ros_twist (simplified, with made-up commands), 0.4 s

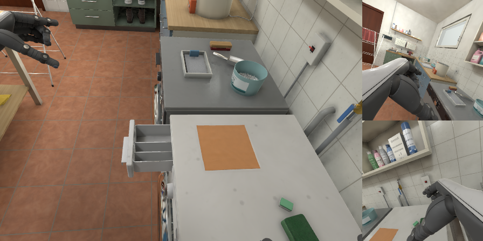R 654 -400 1092, 74 41 -53, 60 -77 24, 136, tips 21 -15 175, 30 148 177, 6 149 178, -18 150 173, -40 147 146. L 665 461 1116, 80 -38 -46, -55 -78 -32, 111, tips 21 16 175, 24 -147 177, 7 -85 155, -17 -90 162, -36 -110 155. Camera 403 -239 1511, 56 37 -75, 64 -77 10

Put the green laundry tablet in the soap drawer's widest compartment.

right_twist: {linear: {x: 0.000, y: 0.000, z: 0.000}, angular: {x: 0.00, y: 0.00, z: 0.00}}
right_gripper: {position: 0.136}
right_thumb: {thumb_x: 0.000, thumb_y: 0.000, thumb_z: 0.000}
right_index: {index_x: 0.000, index_y: 0.000, index_z: 0.000}
right_middle: {middle_x: 0.000, middle_y: 0.000, middle_z: 0.000}
right_ring: {ring_x: 0.000, ring_y: 0.000, ring_z: 0.000}
right_little: {little_x: 0.000, little_y: 0.000, little_z: 0.000}
left_twist: {linear: {x: 0.000, y: 0.000, z: 0.000}, angular: {x: 0.00, y: 0.00, z: 0.00}}
left_gripper: {position: 0.097}
left_thumb: {thumb_x: 0.000, thumb_y: 0.000, thumb_z: 0.000}
left_index: {index_x: 0.000, index_y: 0.000, index_z: 0.000}
left_middle: {middle_x: 0.002, middle_y: 0.008, middle_z: -0.042}
left_ring: {ring_x: 0.002, ring_y: 0.014, ring_z: -0.090}
left_little: {little_x: 0.004, little_y: 0.041, little_z: -0.127}
